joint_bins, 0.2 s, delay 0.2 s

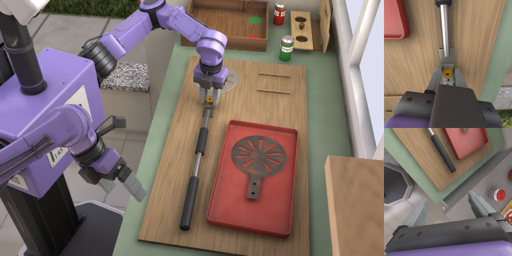R joints 153 56 66 127 86 95 -45, 408 -159 185, 41 11 -90, 90 -16 40, 94. L joints 131 83 62 121 58 123 87, 405 354 41, 0 0 -100, -100 -3 0, 31. Torso joints 598. Camera 793 -631 969, -30 64 -71, 91 41 -1

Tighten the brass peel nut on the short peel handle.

128 128 128 128 128 128 128 255 126 128 130 128 127 128 211 85 128
